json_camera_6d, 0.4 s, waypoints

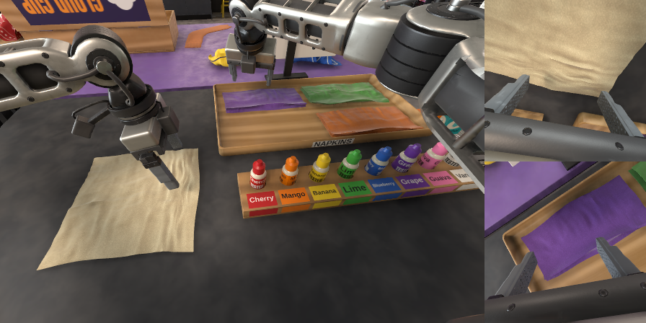R 26 -233 579, 6 25 97, 98 17 -10, 87. L -138 0 419, 19 64 75, -14 -74 66, 100. Base. Head -8 48. Camera 369, 0 -67 -74
{"right": {"position": [0.026, -0.233, 0.579], "rotation": [0.192, -0.954, 0.230, 0.980, 0.173, -0.102], "gripper": 0.087}, "left": {"position": [-0.138, 0.000, 0.419], "rotation": [-0.972, 0.229, 0.047, -0.141, -0.735, 0.663], "gripper": 0.100}, "base": [0.000, 0.000, 0.000], "head": [-0.138, 0.837]}

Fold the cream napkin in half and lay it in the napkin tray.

{"right": {"position": [-0.007, -0.199, 0.526], "rotation": [0.423, -0.850, 0.315, 0.900, 0.354, -0.253], "gripper": 0.079}, "left": {"position": [-0.175, 0.004, 0.405], "rotation": [-0.970, 0.235, 0.063, -0.135, -0.735, 0.665], "gripper": 0.085}, "base": [0.000, 0.000, 0.000], "head": [-0.141, 0.835]}
